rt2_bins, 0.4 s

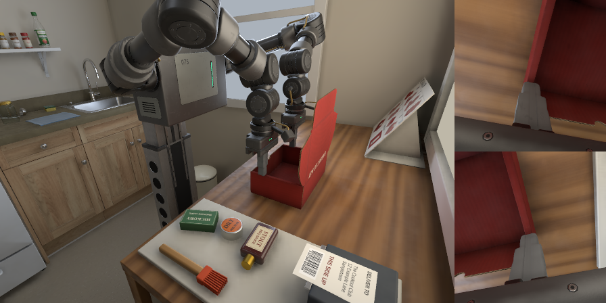R 461 -121 90, 0 0 -100, -1 -100 0, 0. L 463 121 90, 1 0 -100, -1 -100 0, 0. Base. Camera 733 -659 431, -54 73 -42, 81 58 -5

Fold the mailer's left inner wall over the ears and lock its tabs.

0 127 126 145 129 128 128 162 129 131 145 128 128 128 255 128 128 128
